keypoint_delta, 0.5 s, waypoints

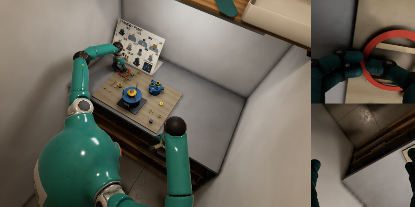R 123 786 296, 0 100 0, -49 0 87, 126, tips 0 -75 146, 12 74 147, -12 74 147. L -166 1128 1080, 2 100 0, 92 -2 -40, 2, tips 0 11 130, 12 -8 131, -12 -8 131. Base. Camera 1145, 9 82 57, 99 -11 0

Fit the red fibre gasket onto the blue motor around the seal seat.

L500476500496500502504500499t500497498i500503498m500503498 B500500500
